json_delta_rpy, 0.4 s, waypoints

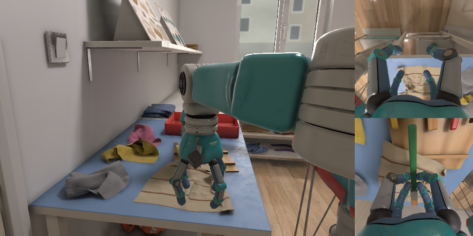R 483 -87 92, 0 5 -100, -84 55 3, 17, tips 0 -16 123, 14 0 123, 0 15 123, -15 0 123. L 432 228 112, 0 0 -100, 71 70 0, 69, tips 0 42 123, 41 0 123, 0 -41 123, -41 0 123. Base. Camera 398 663 371, 17 -95 -24, -98 -18 0

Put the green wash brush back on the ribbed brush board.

{"right": {"position": {"x": 27.6, "y": -111.7, "z": -26.8}, "rotation": {"roll": 1.4, "pitch": 0.5, "yaw": 3.0}, "grip": 0.02, "thumb": {"thumb_x": 0.0, "thumb_y": 6.6, "thumb_z": -2.8}, "index": {"index_x": -10.4, "index_y": 0.0, "index_z": -5.0}, "middle": {"middle_x": 0.0, "middle_y": -8.8, "middle_z": -4.1}, "ring": {"ring_x": 9.7, "ring_y": 0.0, "ring_z": -4.2}}, "left": {"position": {"x": -0.1, "y": 0.0, "z": 0.1}, "grip": 0.56, "thumb": {"thumb_x": 0.0, "thumb_y": 0.3, "thumb_z": 0.0}, "index": {"index_x": 0.4, "index_y": 0.0, "index_z": 0.0}, "middle": {"middle_x": 0.0, "middle_y": -0.3, "middle_z": 0.0}, "ring": {"ring_x": -0.6, "ring_y": 0.0, "ring_z": 0.0}}, "base": {"forward": -0.2, "left": 0.0, "turn_left": 0.0}}
